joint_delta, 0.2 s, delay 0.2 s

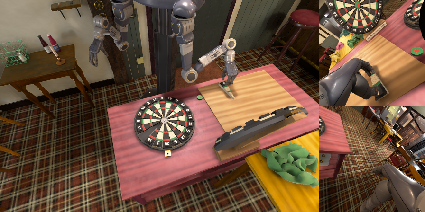R joints 91 22 -69 141 31 -107 5, 335 -266 184, 0 0 -100, 100 0 0, 96, tips 15 -12 123, 21 106 124, 4 106 125, -13 107 122, -28 104 102. L joints 68 25 65 107 16 -115 -79, 23 538 84, 1 0 -100, -71 -70 0, 36, tips 15 -21 124, 24 -72 126, 6 -72 125, -10 -41 66, -21 -39 60. Torso joints 600. Base. Camera 904 545 887, -49 -31 -82, -50 87 -3

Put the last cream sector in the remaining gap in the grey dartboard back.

L542491511466504524467499t500500500i500500500m500500500r500500499l500500500 B500500500
